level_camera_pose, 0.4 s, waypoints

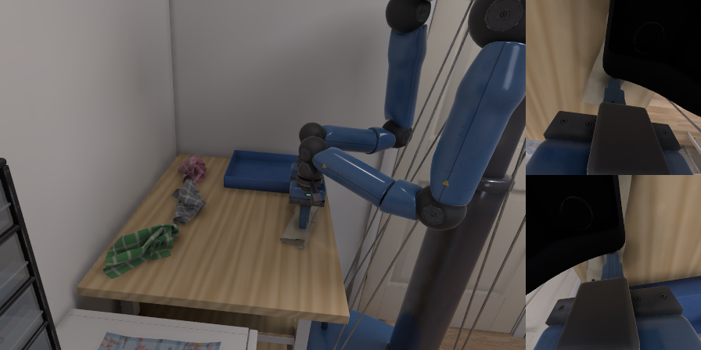R 163 553 949, 0 100 0, -99 0 11, 0. L 150 553 828, 0 100 0, 100 0 -10, 0. Base. Camera 583, 3 44 90, 100 -6 0
R541638487500600500401500511000 L538638457500600500600500490000 B500500500

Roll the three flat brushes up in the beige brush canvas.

R543639487500600500401500511000 L540639457500600500600500490000
